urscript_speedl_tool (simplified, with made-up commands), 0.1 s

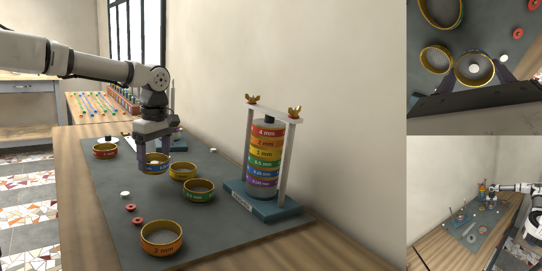R -118 311 725, 1 100 0, -56 0 -83, 80. Base. Camera 1264, 2 30 95, 100 -5 0

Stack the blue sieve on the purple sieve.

speedl(in_tool([-0.181, -0.141, -0.015, 0.00, 0.00, 0.00]), a=5)
rq_move(93)
set_base([0.000, 0.000, 0.00])
